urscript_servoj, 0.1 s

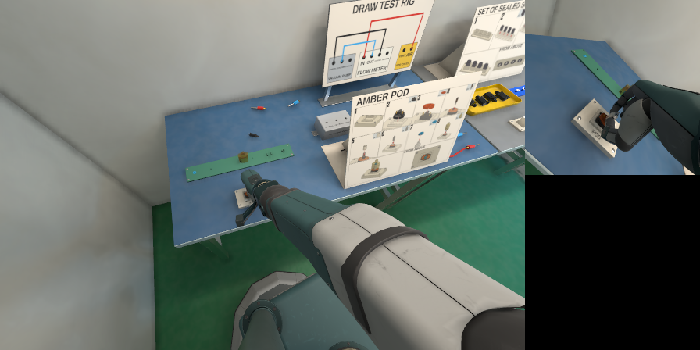R joints -89 15 129 -7 2, 54 496 34, -2 10 -99, 5 99 10, 2, tips 17 33 107, 18 57 108, 7 44 68. Torso joints 491. Base. Head 64 60. Camera -31 232 625, 22 44 -87, 90 -44 0
servoj([-1.5506, 0.2536, 2.2576, -0.1197, 0.0393])
rq_move(249)
set_thumb([0.017, 0.033, 0.107])
set_index([0.018, 0.057, 0.108])
set_middle([0.007, 0.044, 0.068])
set_torso([0.491])
set_base([0.000, 0.000, 0.0000])
set_head([1.1149, 1.0546])

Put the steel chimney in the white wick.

servoj([-1.5499, 0.2429, 2.2691, -0.1409, 0.0468])
rq_move(255)
set_thumb([0.018, 0.035, 0.106])
set_index([0.018, 0.055, 0.107])
set_middle([0.007, 0.044, 0.069])
set_base([0.000, 0.000, 0.0002])
set_head([1.1129, 1.0543])
